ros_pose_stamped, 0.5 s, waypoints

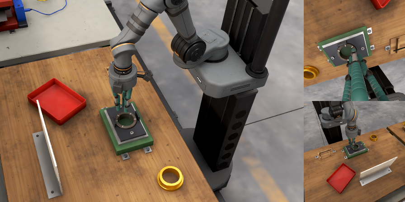R 481 103 104, -1 0 -100, 41 -91 0, 20. Base. Camera 820 1041 1209, -30 -61 -73, -92 38 6
pose: {position: {x: 0.4812, y: 0.1027, z: 0.1038}, orientation: {x: -0.978, y: -0.211, z: 0.004, w: 0.002}}
gripper: {position: 0.0199}
base: {forward: 0.0000, left: 0.0000, turn_left: 0.000}

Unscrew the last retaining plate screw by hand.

pose: {position: {x: 0.4810, y: 0.1295, z: 0.1038}, orientation: {x: -0.976, y: 0.220, z: 0.002, w: -0.001}}
